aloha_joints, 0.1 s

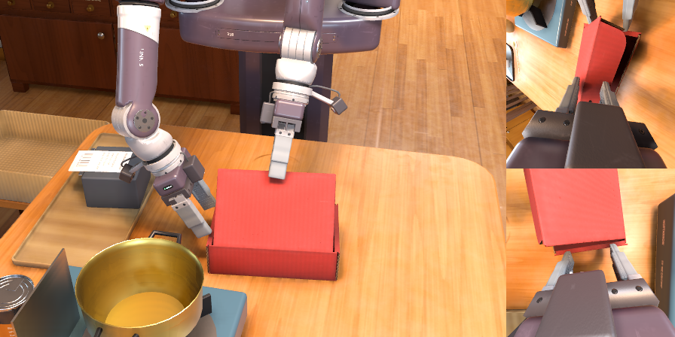R joints 1 69 1 84 -132 -39 45, 515 -89 78, -3 47 -88, 100 6 0, 70. L joints -22 42 9 121 12 -22 -77, 475 38 161, 49 -12 -86, -87 -10 -48, 41. Torso joints 749. Base. Camera 1401 121 789, -82 -11 -56, -13 99 -1
[-0.391, 0.727, 0.150, 2.105, 0.216, -0.379, -1.336, 0.43, 0.009, 1.196, 0.016, 1.471, -2.299, -0.680, 0.777, 0.75, 0.749, 0.000, 0.000, 0.000]

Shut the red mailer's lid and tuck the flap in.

[-0.388, 0.733, 0.150, 2.099, 0.212, -0.378, -1.335, 0.43, 0.000, 1.231, 0.018, 1.441, -2.300, -0.676, 0.785, 0.75, 0.749, 0.000, 0.000, 0.000]
